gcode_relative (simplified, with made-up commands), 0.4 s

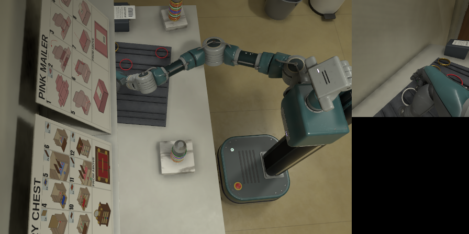R 813 -243 79, 64 25 -72, 36 -93 -1, 51, tips 16 2 124, 15 92 126, 6 43 74, -10 40 66, -21 39 59. Base. Camera 687 458 1514, -11 -36 -93, -99 10 8

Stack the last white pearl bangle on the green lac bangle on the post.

G91 G1 X6.9 Y-5.9 Z-27.7 A0.0 B0.1 C-0.4 S51.2
